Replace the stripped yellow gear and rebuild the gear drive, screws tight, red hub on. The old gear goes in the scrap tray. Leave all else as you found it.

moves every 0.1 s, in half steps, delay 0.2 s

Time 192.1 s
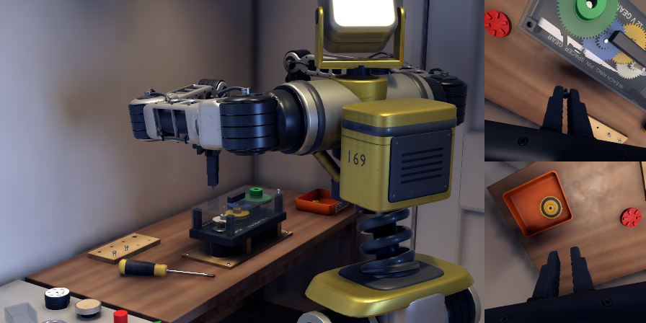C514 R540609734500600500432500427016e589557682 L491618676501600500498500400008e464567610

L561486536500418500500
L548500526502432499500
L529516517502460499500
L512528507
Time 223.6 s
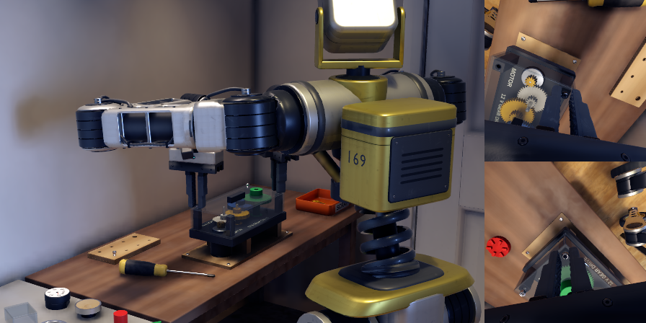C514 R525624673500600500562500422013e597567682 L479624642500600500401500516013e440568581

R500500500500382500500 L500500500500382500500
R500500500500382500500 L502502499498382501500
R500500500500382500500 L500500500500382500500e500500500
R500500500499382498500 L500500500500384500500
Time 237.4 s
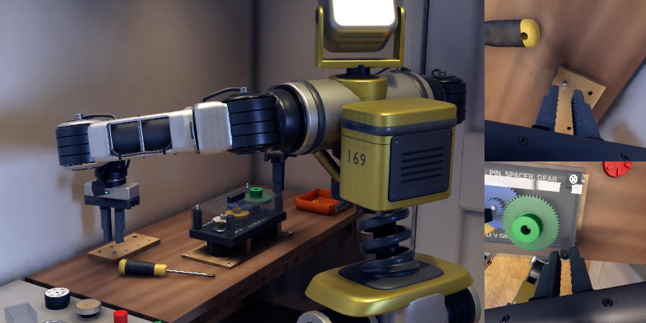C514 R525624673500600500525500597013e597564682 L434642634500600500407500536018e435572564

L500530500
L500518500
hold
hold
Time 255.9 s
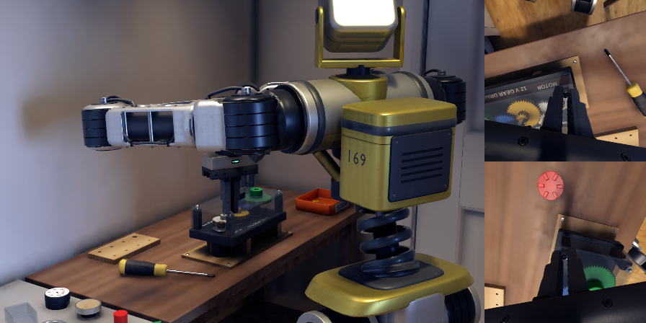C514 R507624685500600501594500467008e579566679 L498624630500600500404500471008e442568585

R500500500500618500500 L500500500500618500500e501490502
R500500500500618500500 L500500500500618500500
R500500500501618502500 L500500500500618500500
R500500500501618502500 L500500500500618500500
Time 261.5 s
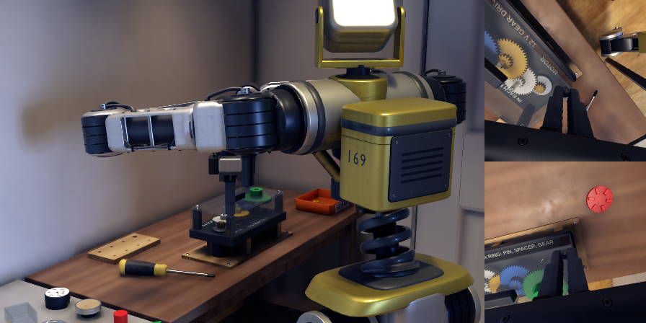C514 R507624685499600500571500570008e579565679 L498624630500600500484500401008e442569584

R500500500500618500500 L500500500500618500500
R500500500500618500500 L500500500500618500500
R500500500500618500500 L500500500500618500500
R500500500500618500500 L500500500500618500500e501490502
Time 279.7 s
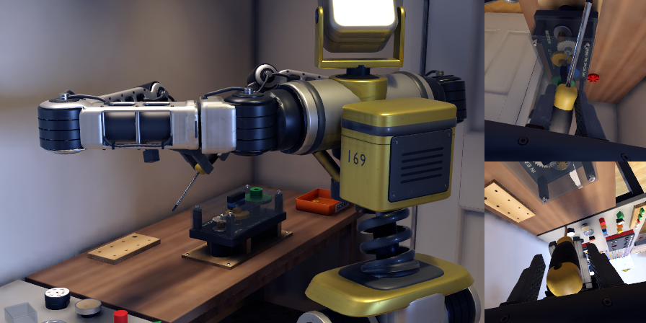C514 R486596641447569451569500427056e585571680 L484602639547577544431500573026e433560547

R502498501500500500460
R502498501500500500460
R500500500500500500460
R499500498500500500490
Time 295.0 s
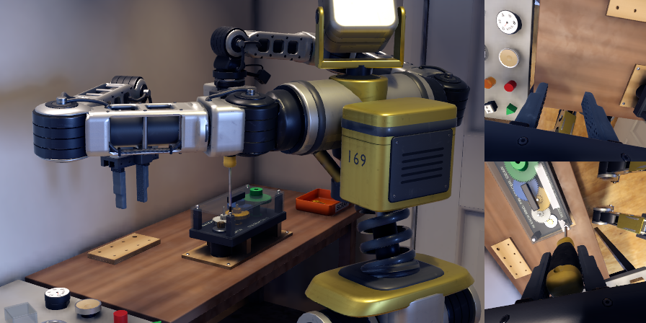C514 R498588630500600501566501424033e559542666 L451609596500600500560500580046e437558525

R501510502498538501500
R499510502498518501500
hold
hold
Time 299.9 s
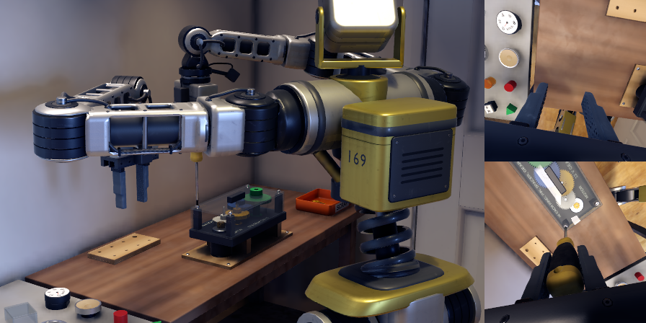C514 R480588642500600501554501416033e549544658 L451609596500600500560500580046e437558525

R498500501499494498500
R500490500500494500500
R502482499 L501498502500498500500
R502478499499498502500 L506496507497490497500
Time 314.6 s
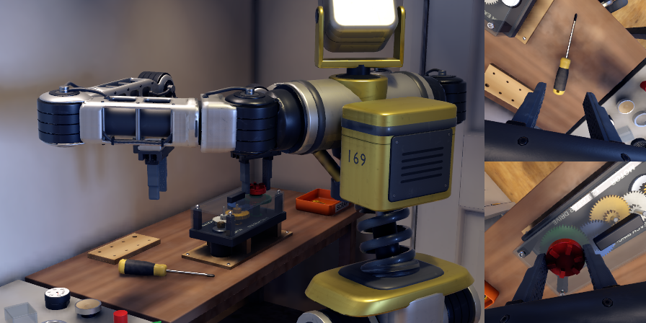C514 R512623668500600500416500445047e583564680 L462609612500600500487500401050e433557546

R500526500
R500526500
hold
hold
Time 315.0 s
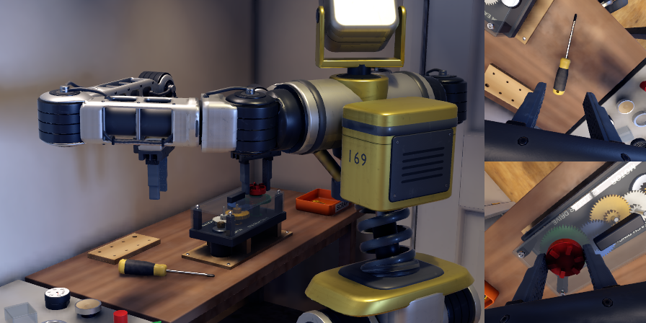C514 R512623668500600501416500445047e583564680 L462609612500600500487500401050e433557546

R500514500
R502502499
R500496500
R500490500
hold
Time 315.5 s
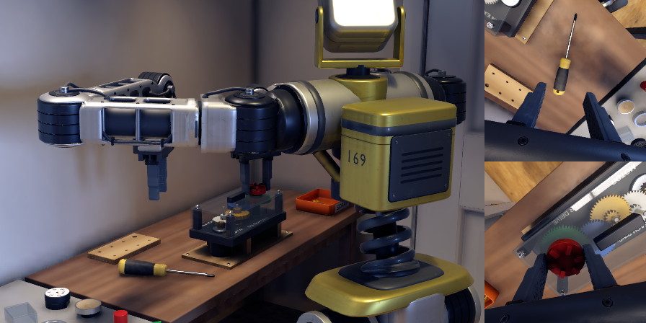C514 R512623668500600500416500445047e583564680 L461609613500600500487500401050e433557546

hold
hold
R500502500
R500506500500500500510
hold
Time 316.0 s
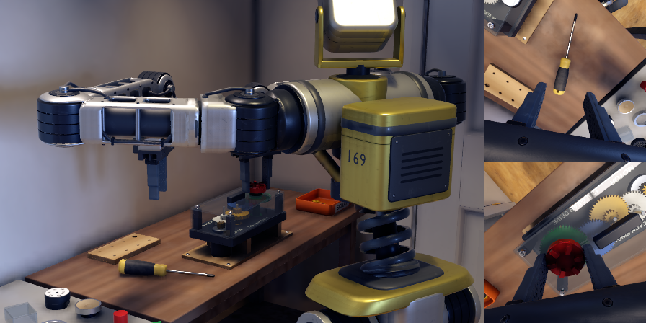C514 R512622668500600500416500445047e583564680 L461609613500600500487500401050e433557546

hold
hold
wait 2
R500486500
R502468499
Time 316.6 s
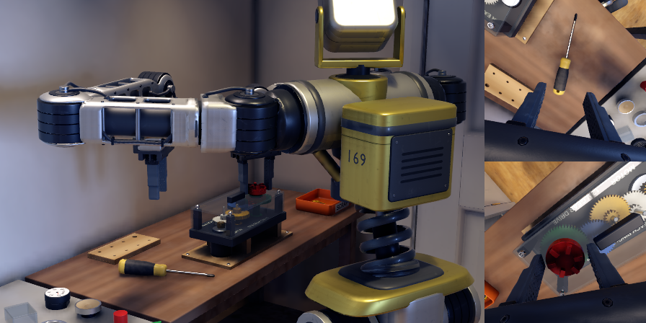C514 R512623668500600500416500445057e583564680 L462609613500600500487500401050e433557546

R510446497
R523432492
R545434482
R562448477
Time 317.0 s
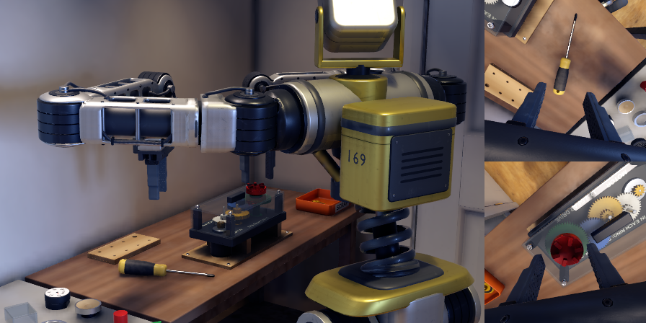C514 R514612667500600500416500445057e585559681 L461609613500600500487500401050e433557546

R555464481
R536478486
R516490492
hold
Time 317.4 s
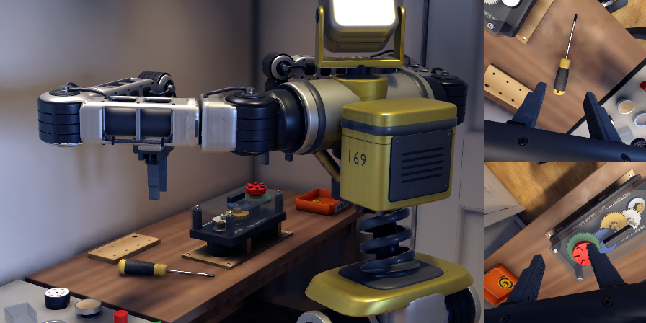C514 R525603663500600500416500445057e595555682 L462609613500600500487500401050e433557546

hold
hold
hold
hold
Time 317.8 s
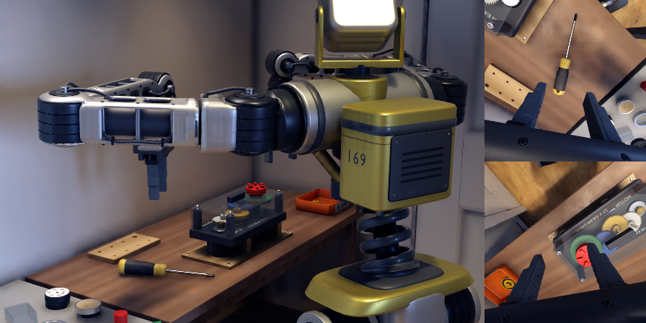C514 R526603662500600500416500445057e595555682 L462609613500600500487500401050e433557546

hold
hold
hold
hold
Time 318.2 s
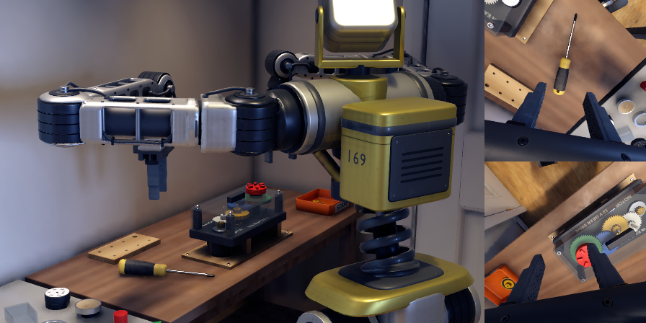C514 R526603662500600500416500445057e595555682 L462609613500600500487500401050e433557546

hold
hold
hold
hold
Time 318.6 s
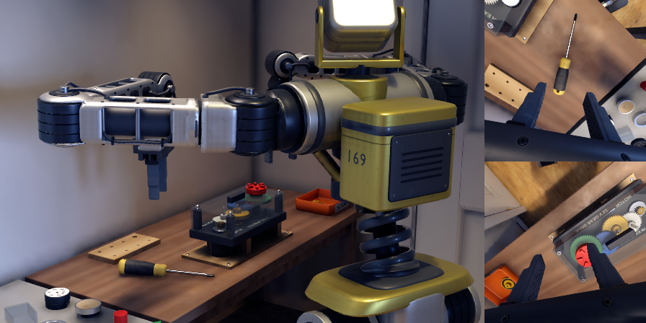C514 R526603662500600500416500445057e595555682 L462609613500600500487500401050e433557546

done
